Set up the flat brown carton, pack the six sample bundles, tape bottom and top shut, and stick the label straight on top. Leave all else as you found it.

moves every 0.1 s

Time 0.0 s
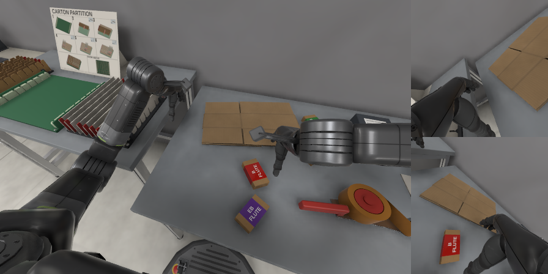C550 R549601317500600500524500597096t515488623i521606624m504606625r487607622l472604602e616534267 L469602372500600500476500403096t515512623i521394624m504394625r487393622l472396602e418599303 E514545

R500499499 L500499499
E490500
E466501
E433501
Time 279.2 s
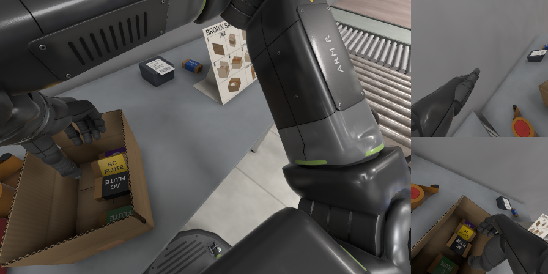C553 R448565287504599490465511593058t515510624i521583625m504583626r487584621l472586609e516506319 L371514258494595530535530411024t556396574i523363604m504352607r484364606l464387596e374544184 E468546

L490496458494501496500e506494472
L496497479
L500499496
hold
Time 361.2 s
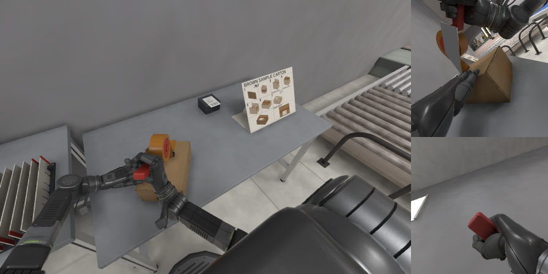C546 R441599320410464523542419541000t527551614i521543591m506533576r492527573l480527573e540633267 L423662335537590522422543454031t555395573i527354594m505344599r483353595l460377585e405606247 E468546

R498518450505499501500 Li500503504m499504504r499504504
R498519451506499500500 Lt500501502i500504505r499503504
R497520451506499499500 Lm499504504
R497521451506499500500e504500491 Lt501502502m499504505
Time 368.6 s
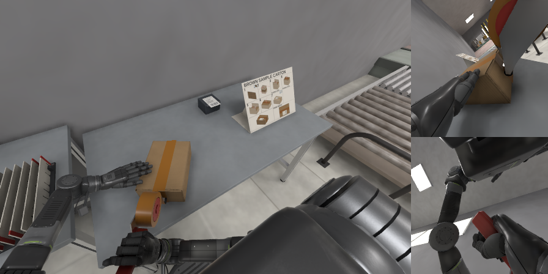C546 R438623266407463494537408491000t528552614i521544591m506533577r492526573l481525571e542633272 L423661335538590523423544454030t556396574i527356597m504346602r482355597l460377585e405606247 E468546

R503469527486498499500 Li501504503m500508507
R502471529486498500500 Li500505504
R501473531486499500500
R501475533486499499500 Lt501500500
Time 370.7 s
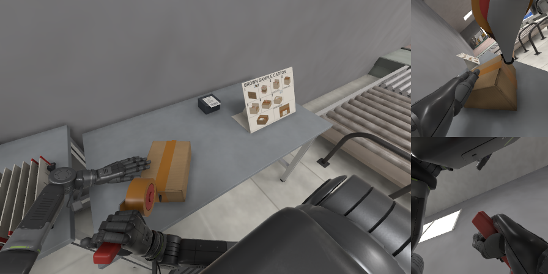C546 R439594271407463500536408516000t528552614i521544591m506533577r492526573l480525571e550633267 L423652334535591521422541453030t556396575i527356597m504346602r482356598l460377585e401605242 E468546

Lm500500499
hold
Lm500500501
hold
R502499500 L502499501 B500501501
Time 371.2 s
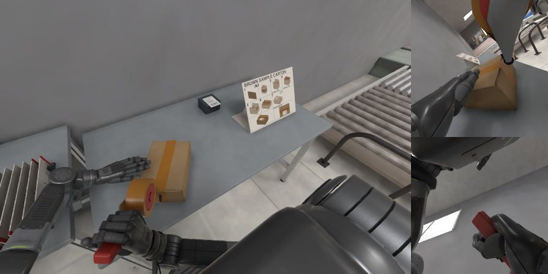C546 R439594271407463500536408516000t528552614i521544591m506533577r492526573l480525571e550633267 L423652334535591521422541453030t556396575i527356597m504346602r482356598l460377585e401605242 E468546

R505499501502501499500 L506499502500501500500m500501500 B501502504
R508498503502502499500 L511499504500502500500m500500499 B502504508
R511498505501503499500 L516500506500502500500m500500499 B504506511
R514499506501503499500 L521500508500503500500e506498510 B505508514
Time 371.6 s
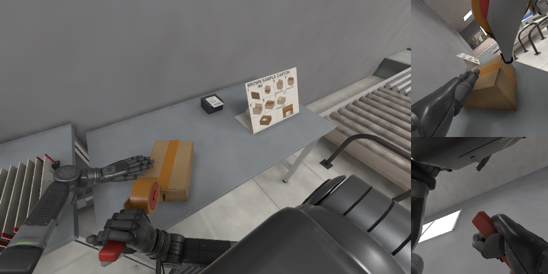C546 R441594273407464502536408515000t528552614i521544591m506533577r492526573l480525571e553633267 L427652336535591520421541455030t556396575i527356597m504347602r482356598l460377585e403605244 E468546

R516499507502503500500 L525499509500504500500 B506510518
R518499508502504500500e517498502 L527499510500504500500 B506511520
R519499507501504499500e518497500 L529499510500504500500 B506512521
R520499506501504499500e519496499 L530499509500504500500 B507512521
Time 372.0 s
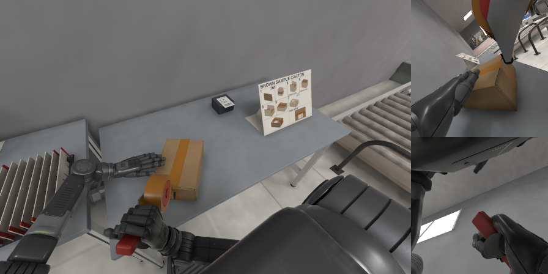C546 R449594276407464507537408513000t528552614i521544591m506533577r492526573l480525571e560632266 L439652340536591518418540459030t556396575i527356597m504347602r482356598l460377585e407605250 E468546

R521498506502505500500e519495498 L531498508500504500500 B507512522
R519499506502504499500e518495498 L528499508500504500500 B506512521
R518499505501503499500e517496499 L526500507500504500500 B506511519
R516498504501503499500e514496499 L523499505501503500500 B505509516
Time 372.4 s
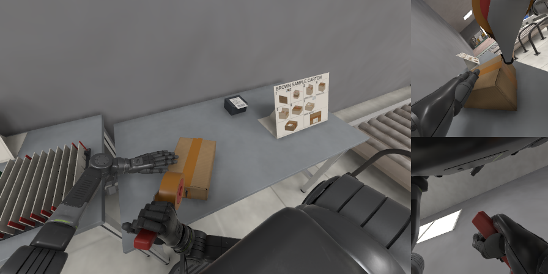C546 R457594279408463512538408511000t528552614i521544591m506533577r492526573l480525571e568630265 L451652343537591515416540464030t556396575i527356597m504347602r482356598l460377585e413604255 E468546

R512498503501503499500e511496499 L518499504501502500500 B504507513
R510498502e508497500 L514498503500502500500 B503505510
R506499500502501500500e505498501 L509499502 B502503506
R503499500e502499502
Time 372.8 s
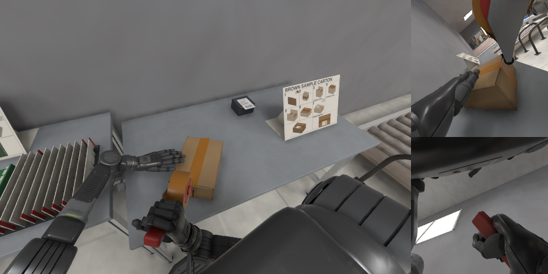C546 R462594280408463515538408510000t528552614i521544591m506533577r492526573l480525571e571629264 L457652345538591514415541467030t556396575i527356597m504347602r482356598l460377585e416603258 E468546

Re501499502
L500499499
hold
hold
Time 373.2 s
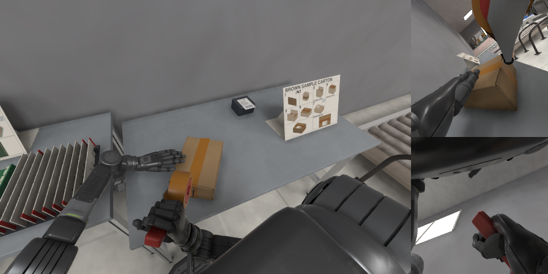C546 R462594280408463515539408510000t528552614i521544591m506533577r492526573l480525571e571629264 L457652345538591514415541467030t556396575i527356597m504347602r482356598l460377585e416604258 E468546

R502487510500500499500 L500506499
R504475521498500499500 L500514499
R506469526497501500500 L501517500
R506471526497501500500 L501516500
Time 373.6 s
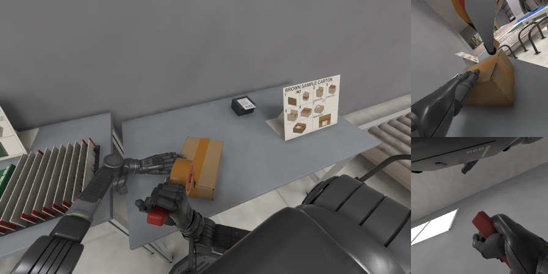C546 R464584289409463517540409514000t528552614i521544591m506533577r492526573l480525571e572628266 L457658345538591514415541467030t556396575i527356597m504347602r482356598l460377585e419604259 E468546

R507477529497501500500 L500516499
R507483532497500500500 L500515499
R507486533497500499500 L499510499m500501502
R507487534497501500500 Li500501501m500501502
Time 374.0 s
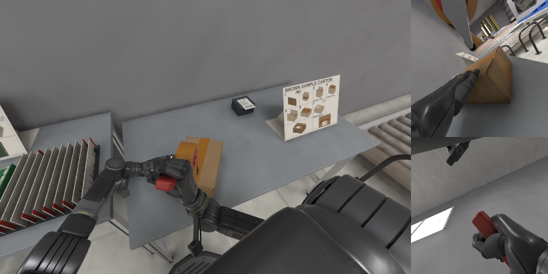C546 R467577303409463519540410519000t528552614i521544591m506533577r492526573l480525571e573628271 L457662345540590515416543467032t555396574i527354594m505344599r482353595l460377585e422604261 E468546

R507490535498501500500 Li499503503
R506493535498501500500 Li499502503m500503504r500502503
R507494535497501499500 Li499503504
R507494535497500499500 Li499504505m499505505r500503504
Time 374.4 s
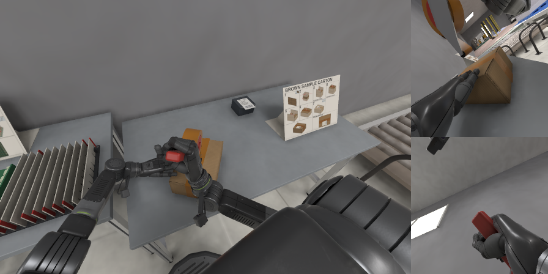C546 R470575318409464521541412524000t528552614i521544591m506533577r492526573l480525571e573627277 L457662345540590516416543467031t555396574i527354594m505344599r482353595l460377585e422604261 E468546

R507494535498500500500 Lm499505506r500504505
R507493535498501500500
R506494535497501500500 Li500504504m500505506
R506494535497501500500
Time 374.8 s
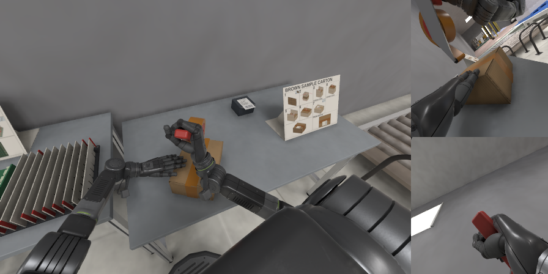C546 R473573333410463523542414528000t528552614i521544591m506533577r492526573l480525571e573626283 L457662345540590516416543468031t555396574i527355595m504345600r482354596l460377585e422604261 E468546

R507494536498500499500
R507494535498500499500 Lt501501501i499504505
R507494535497501500500 Li499505505m500506506
R506495534497501500500
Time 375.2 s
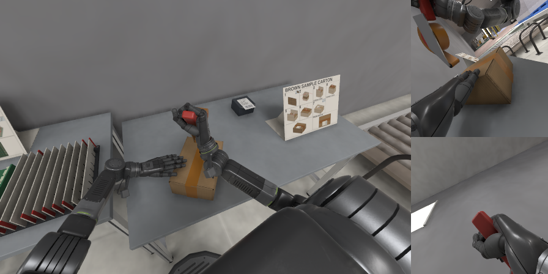C546 R476571348410463525544416532000t528552614i521544591m506533577r492526573l480525571e572624291 L457662345541590516416544468030t556396574i527356596m505346601r482354596l460377585e422604261 E468546

R506494535498500499500 Li499505505m499506507r500504504
R507494535498500499500 Li499505506
R507494535497501500500 Lm499506507r500504504
R507495535497501500500 Lr500505505
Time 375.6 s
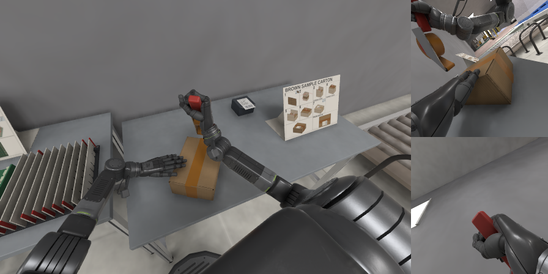C546 R479569364411464527544418537000t528552614i521544591m506533577r492526574l480525571e571621298 L457661345541590516416544468030t556396575i527356596m504346601r482355597l460377585e422604261 E468546

R507494535497500500500
R507494535497500500500 L498507498t500500501
R506495536496501499500 Lm499506506
R507496537495501499500 Lr500505505
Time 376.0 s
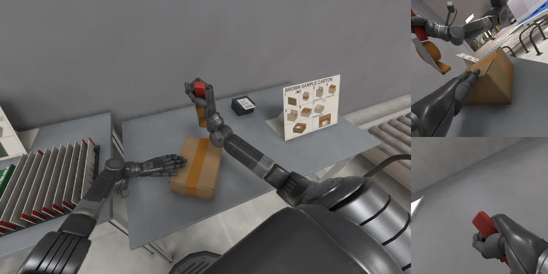C546 R482568379411465529545421542000t528552614i521544591m506533577r492526574l480525571e570617306 L457661345541590516416544468030t556396575i527356597m504346601r482355597l460377585e422604261 E468546

R508498541491500501500 L498507498498499504500t499500500m499507506
R509500546486500502500 Lt500501500r500505506
R509503546484501502500 Lt499500500m499506507r500505506
R508506542484501502500 Lm499505506
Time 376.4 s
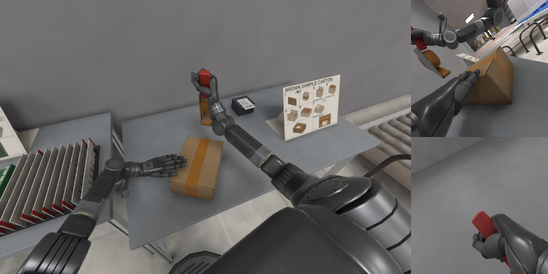C546 R486569399412468536548433557000t528552614i521544591m506533577r492526574l480525571e566614312 L457661345541590517416544468030t555397575i527356597m504346601r482355598l460377585e422604261 E468546

R508510539483501503500 Lt503501500r500504505
R507512538483501503500 Lt502500500m499507507
R507515538483500502500
R507515535484500502500 Lt499500500r500505505
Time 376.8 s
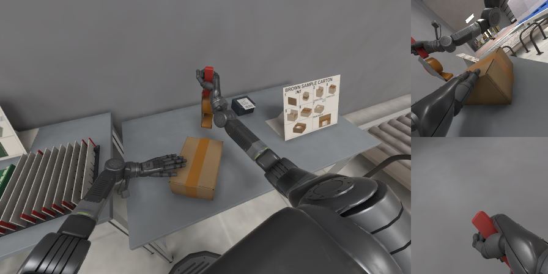C546 R490575416414473543551451571000t528552614i521544591m506533577r492526574l480525571e562612316 L457661345541590517416544468030t557397574i527356597m505347602r483355598l460377585e422604261 E468546

R504510522490501501500 Lr500506505
L498507497t499500500r500505505
R499499499499500499500 Lt499499500r500504504
R499498498499500499500 Lt502500500
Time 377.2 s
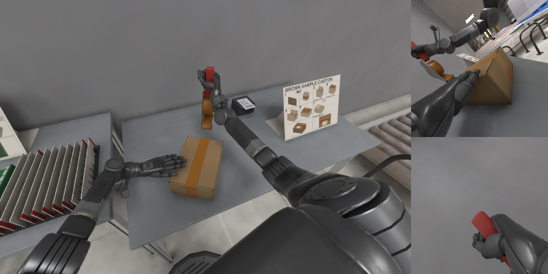C546 R491578420414475545552457574000t528552614i521544591m506533577r492526574l480525571e560612317 L457661345541590517416544468030t556396574i527357597m504347602r482355598l460377585e422604260 E468546

Lt499499500
Lt499500500r500504504
R500498499499500499500 Lt501500500
Lt501500500
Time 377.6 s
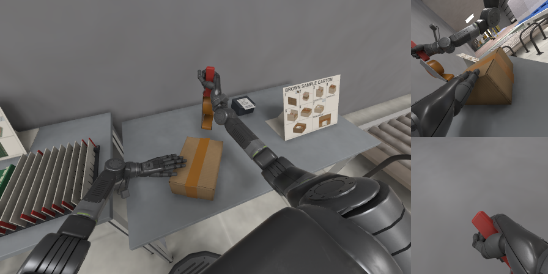C546 R491577420414475545552457574000t528552614i521544591m506533577r492526574l480525571e559612317 L457661345541590517416544468030t556396574i527356597m504347602r482355597l460377585e422604260 E468546

R499509500498500499500e502500500 Lt500500501i498505506
R499527502495500500500e502501498 Lt499500500m499507508
R500542503492500500500e500503496 Lr500504505
R500545504490500500500e499504496
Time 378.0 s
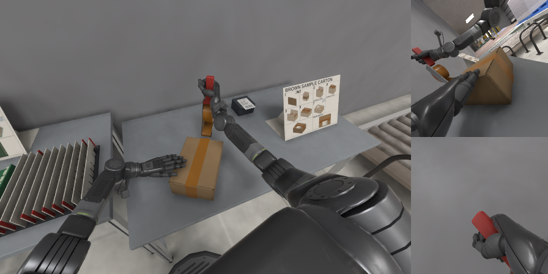C546 R491591421414479547552464578000t528552614i521544591m506532577r492526574l480525571e560613316 L457662345541590517416544468030t555396574i527356597m504346602r482355597l460377585e422604260 E468546

R500537504490500500500e497504496
R500524504489500501500e494506494
R500510503489502502500e487511490 Lm499507507r500504504
R499502500490503501500e479517483
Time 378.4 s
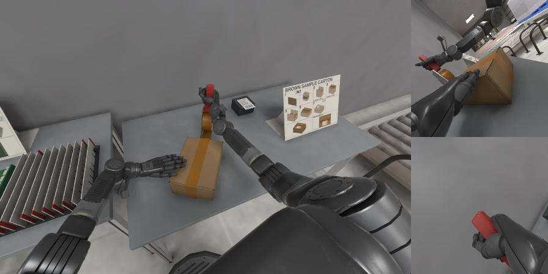C546 R491600423416484551554478581000t528552614i521544591m506532577r492526574l480525571e557615313 L457661345541590517416544468030t556396574i527356597m504347602r482355598l460377585e422604260 E468546

R498495499491503500500e460521477 Li499506505m499507507
R499494499491503500500e437521472
R501499497490502501500e417514469 Li499504504
R503508496486503500500t502514492i499493493e407504470 Li499505505
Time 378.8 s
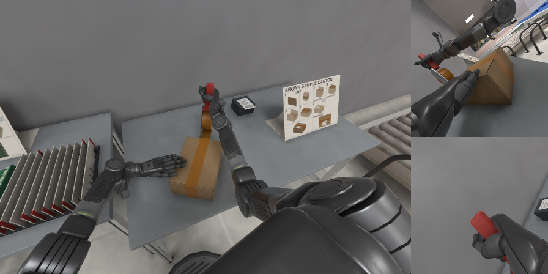C546 R491599423418489556557489582000t528552614i521544591m506532576r491526573l480526571e536623303 L457661345541590517416544468030t556396574i527357596m504347602r482355598l460377585e422604260 E468546

R499511493485502500500e423494478 Li499506506
R499508495485502500500e444488489 Li499506506
R499505496485502500500e458487494
R499503496485502500500e466487496
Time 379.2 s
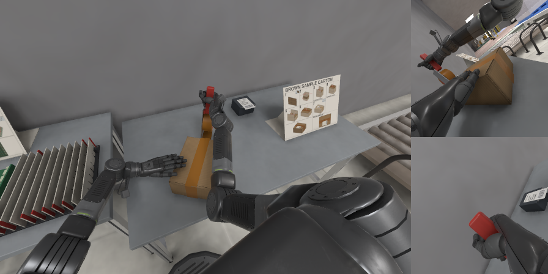C546 R492603421419500558558503581000t527552614i521544591m506532576r491527573l480527573e514620297 L458661345541590517416544468030t556396574i527357596m504347602r482355597l460377585e422604260 E468546

R499502496487502500500e476489498 Li499506507m499507508
Re485492499
hold
Rt503514492 Li499505506m499506507
Rl500497492 Lm499507507
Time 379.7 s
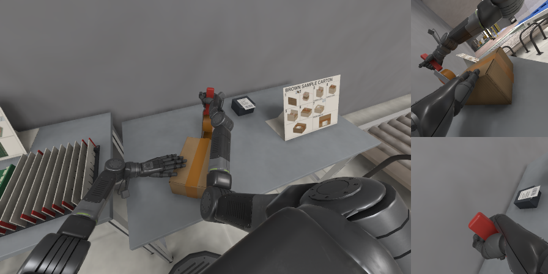C546 R492605421419503559559509580000t527552614i521544590m506532576r491527573l480528574e510619296 L458661345541590517416544468030t556396574i527357597m504346602r482355597l460377585e422604260 E468546

R499500502494501500500 Lm499508508
R500505509489501500500e492490511 Li499505505m499509509
R499509514485501500500e495488517 Lm499507507
R501510516483502500500e496487520
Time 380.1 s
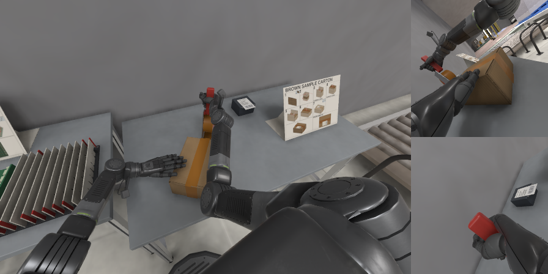C546 R492608424420509559559516579000t527552613i521544590m506532576r491527573l480529574e510617300 L458661345541590517416544468030t556396574i527356597m504346602r482355597l460377585e422604260 E468546

R500507512486502500500e495488516 Li499505505r500503504
R500502504491501500500e494491509
R498498499 Lt501500500
Lr499502503
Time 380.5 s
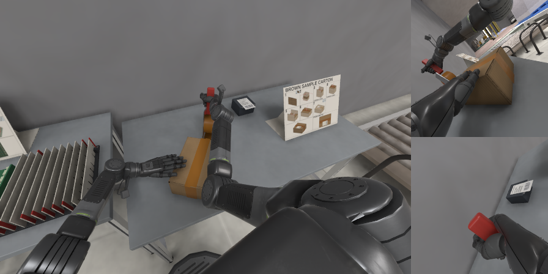C546 R493611428420514558560523577000t527552613i521543590m506532576r491527573l480529574e511615303 L457661345541590517416544468030t556396574i527357597m505346602r483355598l460377585e422604260 E468546

Lt500500501
R498493498 L498508498i498506506r499503504
R498487498e498497504 L498509498m498508508r499503503e500495505
R498481498t504514492e502498505 L498510498t501500500r499504504e499495505
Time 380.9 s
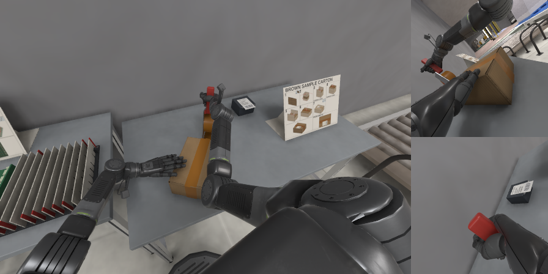C546 R493609428420514558560522577000t527552613i521543590m506532576r491527573l480529574e511615304 L458662345542589517416545468030t556396574i527357596m505346602r482355597l460377585e422604261 E468546

R499480497e503498506 Li498506507r499503503
R498479497e503498506 Lt499500501r499503502
R498479497e504497507 Lt498500501r499504503
R498483498e503497506 Lt500501501
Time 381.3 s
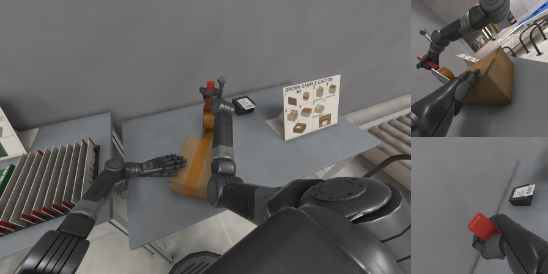C546 R493601427420514558560522577000t527552613i521543590m506532576r491527573l480529574e515616305 L457662345542589517416545469030t556396574i527356596m505346601r482355596l460377585e421603261 E468546

R498490498495501500500 Lr500505505
Lt500501501
Lt499500501
Li498507507m498509509
R498492495497501500500 Lt499500502
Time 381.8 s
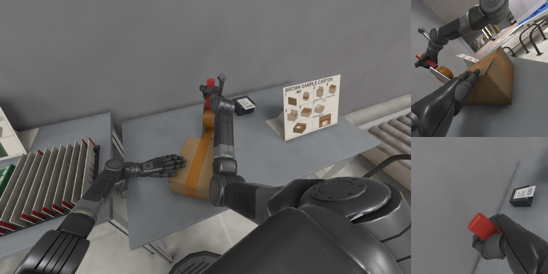C546 R493600427420514559560522577000t527552613i521543590m506532576r491527574l480529574e516616306 L458662345542589517416545469030t556396574i527356596m505346601r482355597l460377585e421603261 E468546

R499482490499501499500e502502498
R498474482503502498500e510508494 Li498507507
R495473475508502497500e515513487 Lt501501501r500504505
R491475469511501497500e518516482 Lt500501501
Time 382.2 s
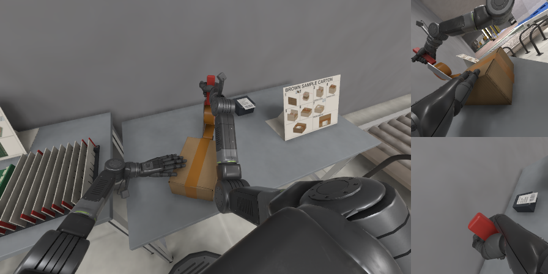C546 R493591421422510561562512578000t528552613i521543590m506532576r492527573l480529574e521620303 L458662345542589517416545469030t556396574i527357597m505347602r482356597l460377585e421603261 E468546

R490480466513500497500e517516478 Li498507507
R489483463514500497500e510515473 Lt499500501m498508509
R489487462515500497500t502514492e503514468 Li498507508r500503504
R489489461517499496500e501513466
